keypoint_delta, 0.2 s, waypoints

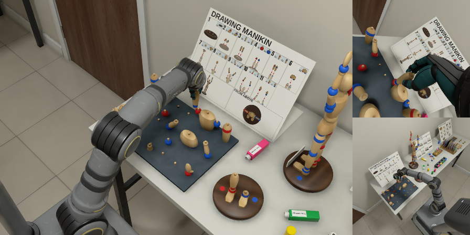R 56 928 905, 0 100 0, 38 0 92, 18, tips 13 24 104, 20 54 105, 5 54 105. Base. Camera 1885, -1 76 65, 100 1 0

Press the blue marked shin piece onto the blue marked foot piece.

R526483447506499512495500485t501508498i499496499m500497498 B500500500
